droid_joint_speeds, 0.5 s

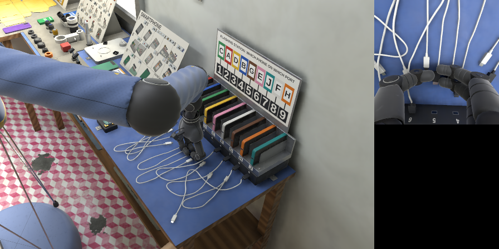R joints 92 59 -116 103 -64 -6 44, 700 -449 6, 3 0 -100, 3 100 1, 5, tips 0 -16 159, 15 9 159, -15 15 160. Torso joints 720. Base. Camera 107 -1206 1001, 45 60 -66, 81 -59 1

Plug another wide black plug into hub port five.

[0.00, 0.00, 0.00, 0.00, 0.00, 0.00, 0.00, 1.00, 0.000, 0.003, -0.001, 0.000, -0.002, -0.002, 0.000, -0.007, -0.001, 0.000, 0.000, 0.000, 0.000]
